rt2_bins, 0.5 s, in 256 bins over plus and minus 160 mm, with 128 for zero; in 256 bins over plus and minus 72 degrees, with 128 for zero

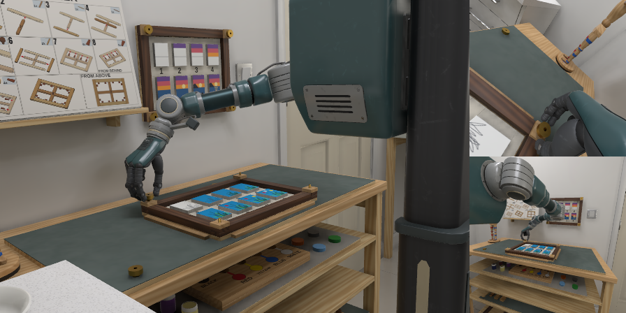R 568 92 68, 0 -1 -100, -7 100 -1, 29, tips 15 24 125, 23 68 125, 6 68 126, -10 40 66, -22 39 59. Base. Camera -318 698 357, 68 -71 -19, -73 -69 -4

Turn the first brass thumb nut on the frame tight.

0 127 128 128 128 127 138 177 128 128 128 128 128 128 128 128 128 128 128 128 128 128 128 128 128 128
